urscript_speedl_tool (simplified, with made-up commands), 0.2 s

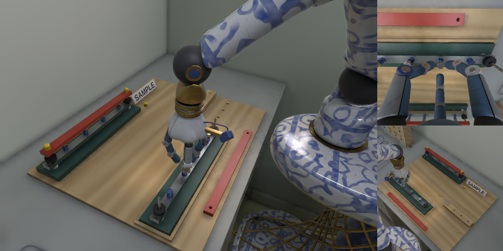R 21 467 469, 0 100 0, -82 0 -57, 25, tips 0 -21 146, 18 10 146, -18 10 146. Base. Camera 564, 4 61 79, 100 -6 0

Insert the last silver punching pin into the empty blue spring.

speedl(in_tool([-0.139, -0.120, -0.070, 0.00, 0.00, 0.00]), a=5)
rq_move(210)
set_thumb([0.000, 0.000, 0.000])
set_index([0.000, 0.000, 0.000])
set_middle([0.000, 0.000, 0.000])
set_base([0.000, 0.000, 0.00])
